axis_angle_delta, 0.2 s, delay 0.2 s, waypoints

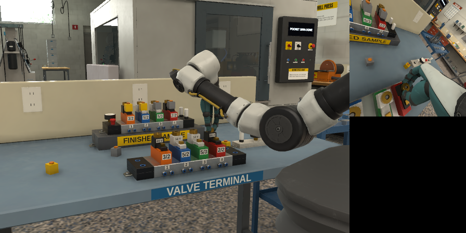R 603 -278 113, 0 0 -100, 36 -93 0, 15, tips 12 32 124, 24 62 125, 5 63 125, -10 40 59, -21 40 54. Base. Camera -49 490 323, 72 -67 -17, -68 -73 0

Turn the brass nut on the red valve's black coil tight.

position: 0.0 0.0 0.0; rotation: 0.00 0.00 -1.00 36.7; gripper: 0.0; thumb: 0.7 1.5 -0.5; index: -0.2 -0.8 -0.2; middle: 0.0 -0.9 -0.3; ring: 0.0 0.1 -0.3; little: 0.0 0.1 -0.2
base: 0.0 0.0 0.0
